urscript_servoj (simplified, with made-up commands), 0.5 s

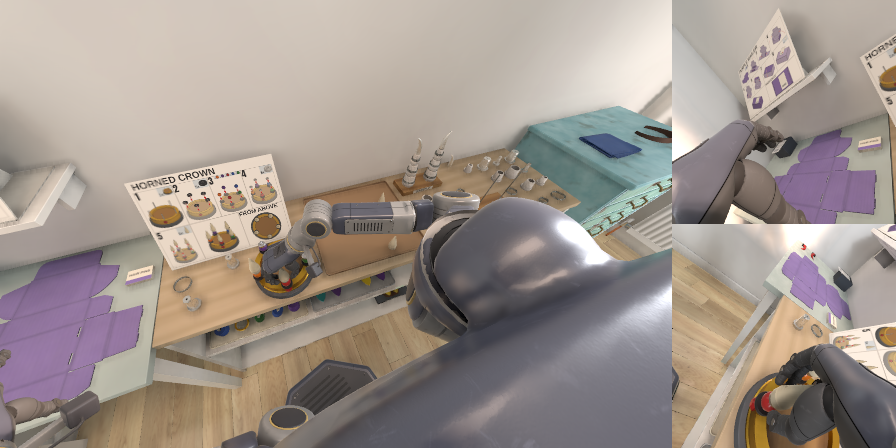R joints 60 61 -103 108 69 -52 -18, 399 -94 108, 0 -1 -100, 40 92 -1, 31, tips 15 24 124, 24 70 125, 6 69 125, -10 39 65, -21 39 58. L joints -81 29 126 141 22 -66 -43, 400 329 264, 54 17 -82, -79 -24 -57, 96, tips 15 12 123, 21 -106 124, 4 -106 125, -13 -107 122, -28 -104 102. Torso joints 621. Base. Head -37 52. Camera 93 -46 696, 50 -37 -78, -60 -80 0
right: servoj([1.0422, 1.0666, -1.8058, 1.8832, 1.1982, -0.9136, -0.3151])
right: rq_move(173)
right: set_thumb([0.015, 0.024, 0.124])
right: set_index([0.024, 0.070, 0.125])
right: set_middle([0.006, 0.069, 0.125])
right: set_ring([-0.010, 0.039, 0.065])
right: set_little([-0.021, 0.039, 0.058])
left: servoj([-1.4100, 0.5071, 2.2051, 2.4630, 0.3825, -1.1508, -0.7590])
left: rq_move(0)
left: set_thumb([0.015, 0.012, 0.123])
left: set_index([0.021, -0.106, 0.124])
left: set_middle([0.004, -0.106, 0.125])
left: set_ring([-0.013, -0.107, 0.122])
left: set_little([-0.028, -0.104, 0.102])
set_torso([0.621])
set_base([0.000, 0.000, 0.0000])
set_head([-0.6416, 0.9006])

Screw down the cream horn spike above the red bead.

right: servoj([0.7113, 1.1572, -1.6415, 1.4705, 1.8021, -1.3508, -1.4564])
right: rq_move(174)
right: set_index([0.024, 0.069, 0.125])
right: set_middle([0.006, 0.070, 0.125])
right: set_ring([-0.010, 0.039, 0.066])
right: set_little([-0.021, 0.039, 0.060])
left: servoj([-1.4098, 0.5070, 2.2064, 2.4640, 0.3839, -1.1523, -0.7592])
